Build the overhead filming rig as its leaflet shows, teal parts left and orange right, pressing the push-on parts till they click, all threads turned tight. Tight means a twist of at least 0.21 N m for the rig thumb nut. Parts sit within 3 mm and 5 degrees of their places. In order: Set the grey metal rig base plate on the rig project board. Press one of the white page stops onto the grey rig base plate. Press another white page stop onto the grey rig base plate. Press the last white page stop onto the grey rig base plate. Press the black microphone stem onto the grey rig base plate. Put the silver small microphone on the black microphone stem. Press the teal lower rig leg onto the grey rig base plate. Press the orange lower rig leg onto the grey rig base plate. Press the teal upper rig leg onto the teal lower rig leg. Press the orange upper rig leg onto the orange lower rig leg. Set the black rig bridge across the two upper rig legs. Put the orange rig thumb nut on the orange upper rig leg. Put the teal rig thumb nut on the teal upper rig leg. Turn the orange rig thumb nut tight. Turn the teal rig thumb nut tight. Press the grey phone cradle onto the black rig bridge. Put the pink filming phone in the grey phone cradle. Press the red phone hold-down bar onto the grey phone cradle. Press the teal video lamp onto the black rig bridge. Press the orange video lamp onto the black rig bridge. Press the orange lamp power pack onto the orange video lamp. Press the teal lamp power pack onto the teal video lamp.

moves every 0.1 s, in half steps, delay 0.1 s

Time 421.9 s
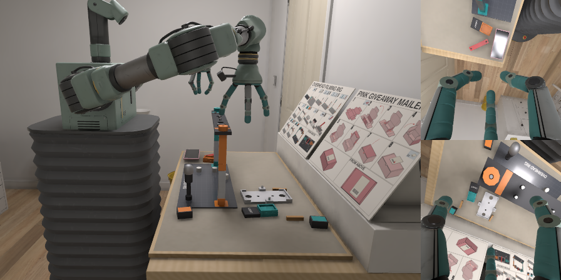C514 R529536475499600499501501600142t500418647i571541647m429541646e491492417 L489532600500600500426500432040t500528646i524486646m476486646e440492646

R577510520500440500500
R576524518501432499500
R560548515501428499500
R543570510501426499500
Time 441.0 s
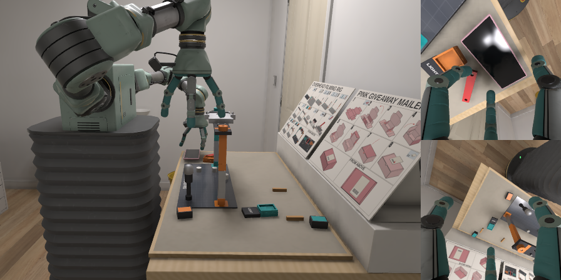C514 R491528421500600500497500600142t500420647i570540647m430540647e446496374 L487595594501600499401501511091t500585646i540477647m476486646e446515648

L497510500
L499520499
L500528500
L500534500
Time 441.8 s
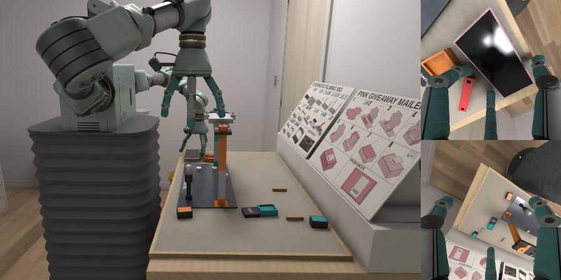C514 R491528421500600500497500600142t500420647i570540647m430540647e446496374 L488603594501600499401501511091t500586646i540477647m476486646e448518647

L497504500
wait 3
Lt500501499
Lt500493503
Lt500492503
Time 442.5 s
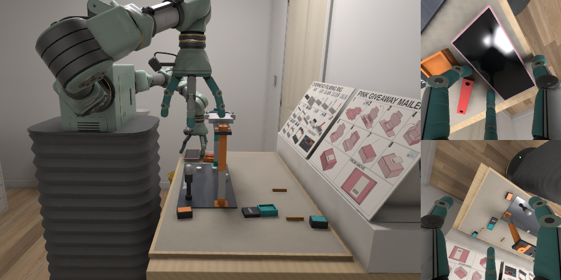C514 R491528421500600500497500600142t500420647i570540647m430540647e446496374 L487604594501600499401501511091t500586646i540477647m476486646e448519647

Lt500491503
Lt500494501
Lt500494501
Lt500493501
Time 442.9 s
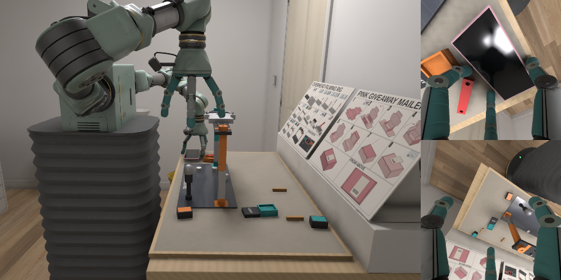C514 R491528421500600500497500600142t500420647i570540647m430540647e446496374 L487604594501600499401501511085t500577649i540477647m476486646e448519647

Lt500492501
Lt500492501
Lt500490501
Lt500489501m500502501
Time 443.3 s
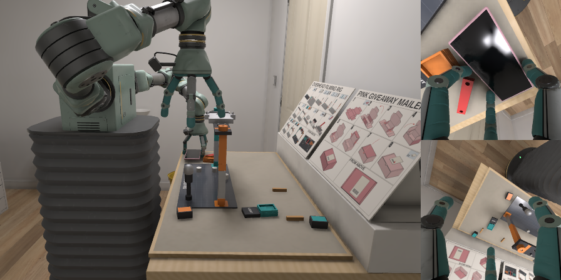C514 R491528421500600500497500600142t500420647i570540647m430540647e446496374 L487604594501600499401501511080t500569650i540477647m476485646e448519647

Lt500488501i500500499m500504501
Lt500486501i501501499m500507501
Lt500485500i501503498m501509499
Lt500482501i502505499m502510498
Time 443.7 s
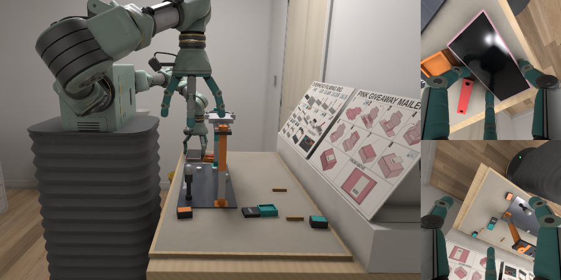C514 R491528421500600500497500600142t500420647i570540647m430540647e446496374 L487604594501600500401501511079t500564650i540474647m475483648e448519647

Lt500482501i502508499
Lt500481501i501508500
Lt500481500i500509500m502509498
Li498510501
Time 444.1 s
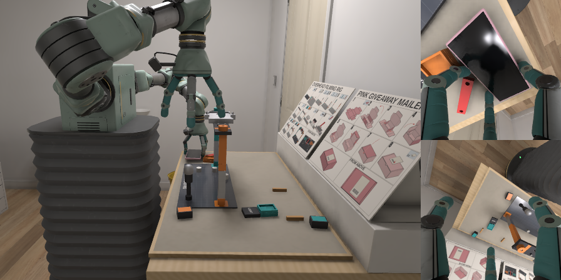C514 R491528421500600500497500600142t500420647i570540647m430540647e446496374 L487604594501600500401501511078t500562650i541475646m476482648e448519647

Lt500481500
hold
hold
hold
hold
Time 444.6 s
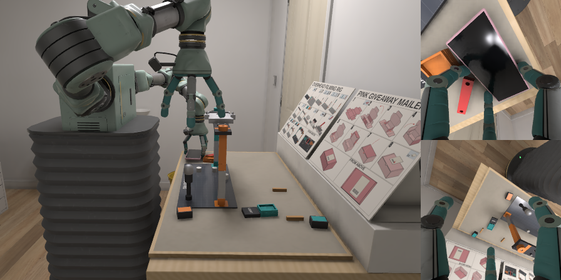C514 R491528421500600500497500600142t500420647i570540647m430540647e446496374 L487604594501600499401501511078t500561649i542475647m477480647e448519647

L497490500
L499478499
L500454494
L502428489
L506398479
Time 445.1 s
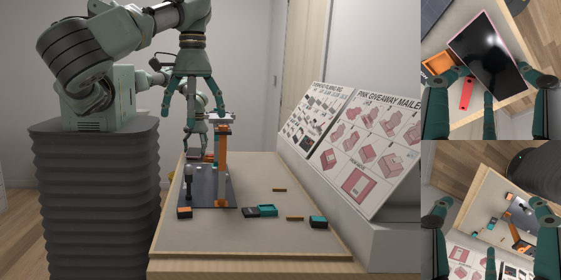C514 R491528421500600500497500600142t500420647i570540647m430540647e446496374 L488600593501600499401501511078t500561649i542475648m477480647e448518647

L509378470
L511364461500500500500
L511356459500498500500
L512352457e530424473
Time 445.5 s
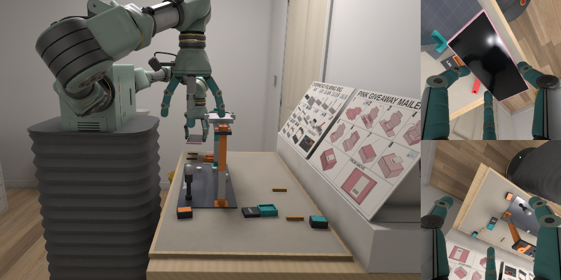C514 R491528421500600500497500600142t500420647i570540647m430540647e446496374 L489581588502600499401502511078t500561649i542475648m477480647e449511646

L512352457500498500500e528418469
L514352456
L512354454500498500500
L512352454
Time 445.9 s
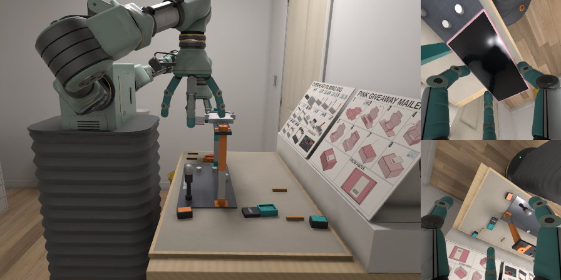C514 R491528421500600500497500600142t500420647i570540647m430540647e446496374 L492557581502600500400502510078t500561649i542475648m477480647e453498642

L512352454
L512358451500498500500
L516368444
L521394427
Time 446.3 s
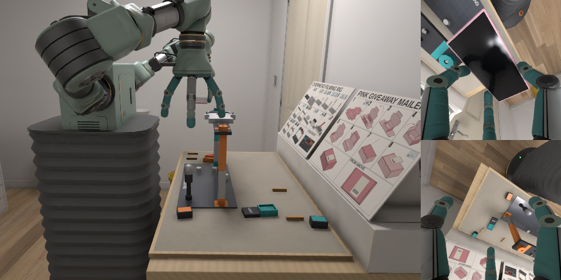C514 R491528421500600500497500600142t500420647i570540647m430540647e446496374 L495534574502600500400502509078t500561649i542475648m477480647e456485635

L530422408500498500500
L539456387
L544478372
L546498365499498499500
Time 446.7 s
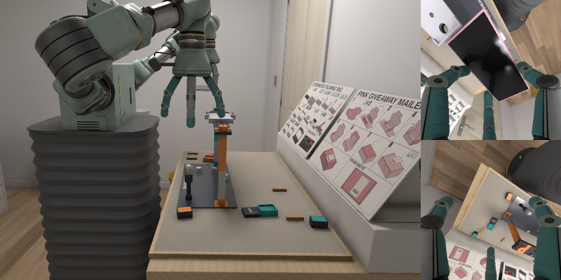C514 R491528421500600500497500600142t500420647i570540647m430540647e446496374 L500521558502600500400502508078t500561649i542475648m477480647e464474622

L544508367
L539522375499498499500
L536532387
L534544395
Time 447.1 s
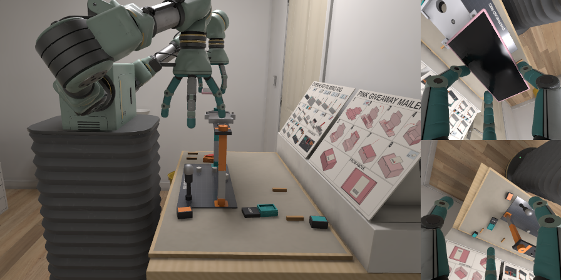C514 R491528420500600500497500600142t500420647i570540647m430540647e446496374 L508524536502600501400502507078t500561649i542475648m477480647e477471603

L533550402499498499500
L528552414
L523550431
L514542456
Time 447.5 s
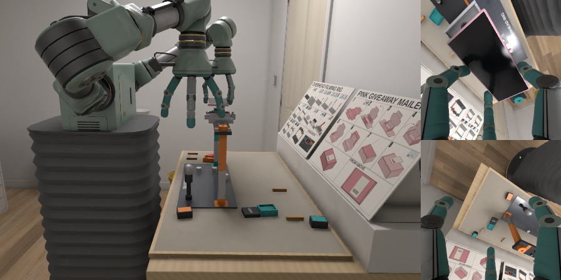C514 R491528420500600500498500600142t500420647i570540647m430540647e446496374 L513532520502600501400502506078t500561649i542475648m477480647e487475588

L505530477
L501516493
R496496504
hold
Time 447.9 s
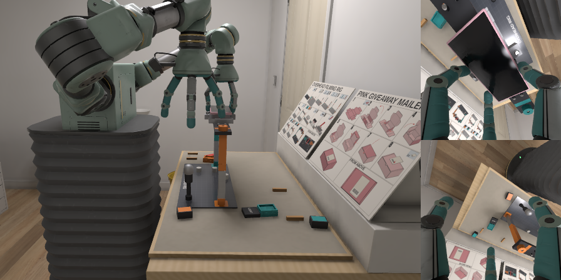C514 R491528420500600500498500600142t500420647i570540647m430540647e446496374 L515537516503600500400503506078t500561649i542475648m477480647e490478583

hold
hold
hold
hold
L496496504
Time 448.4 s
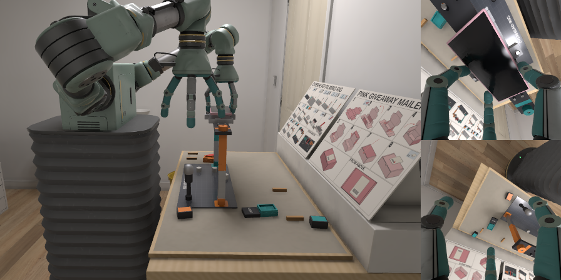C514 R491528420500600500497500600142t500420647i570540647m430540647e446496374 L515538516503600500400503506078t500561649i542475648m477480647e490478583

hold
hold
hold
hold
L497498506503500494500
